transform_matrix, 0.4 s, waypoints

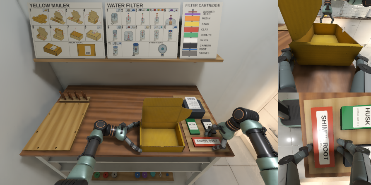R 485 -414 889, 0 28 -96, 100 0 0, 65, tips 0 -42 145, 12 40 147, -12 40 146. L 510 -10 900, -3 -96 -28, -100 3 0, 126, tips 0 85 140, 12 -80 142, -12 -79 143. Base. Head 0 41. Camera 138 -1 1563, 75 0 -66, 0 -100 0
right matrix: -0.001 1.000 0.003 0.485 0.961 0.001 0.277 -0.414 0.277 0.003 -0.961 0.889; gripper: 0.065; thumb: 0.000 -0.042 0.145; index: 0.012 0.040 0.147; middle: -0.012 0.040 0.146
left matrix: -0.011 -1.000 -0.027 0.510 -0.275 0.028 -0.961 -0.010 0.961 -0.003 -0.276 0.900; gripper: 0.126; thumb: 0.000 0.085 0.140; index: 0.012 -0.080 0.142; middle: -0.012 -0.079 0.143
base: 0.000 0.000 0.000
head: 0.000 0.720

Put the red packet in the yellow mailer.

right matrix: -0.001 1.000 0.002 0.485 0.961 0.000 0.278 -0.413 0.278 0.002 -0.961 0.889; gripper: 0.034; thumb: 0.000 -0.017 0.141; index: 0.012 0.019 0.143; middle: -0.012 0.020 0.143
left matrix: -0.009 -1.000 -0.028 0.510 -0.275 0.029 -0.961 -0.011 0.961 -0.001 -0.275 0.900; thumb: 0.000 0.056 0.149; index: 0.012 -0.062 0.149; middle: -0.012 -0.052 0.150
